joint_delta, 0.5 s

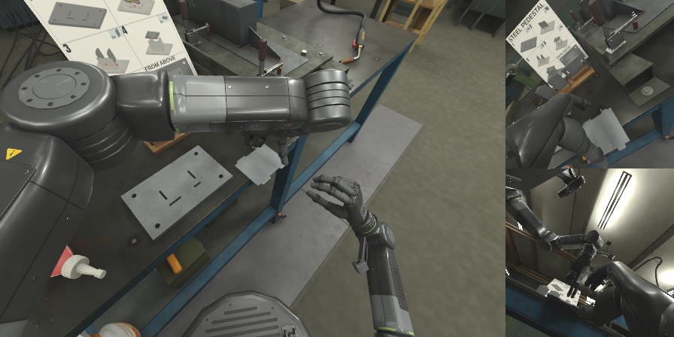R joints 0 9 19 97 141 -76 -104, 406 -217 2, 61 79 0, 0 0 100, 36, tips 15 21 125, 24 72 125, 6 72 125, -10 40 66, -22 39 59. L joints 108 -9 -94 81 -115 108 -56, 501 -108 63, 0 0 -100, -79 -61 0, 96, tips 15 10 123, 24 -104 125, 6 -104 125, -10 -40 66, -22 -39 60. Torso joints 135. Base. Head -8 42. Camera 179 -22 450, 56 -10 -82, -14 -99 2

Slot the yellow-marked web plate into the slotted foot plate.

R500499499501499501500501t500500500i500501500m500501500r500500501l500500500 L530518505501524503476478t500486501i500513500m500513500r500500500l500500500 B500500500
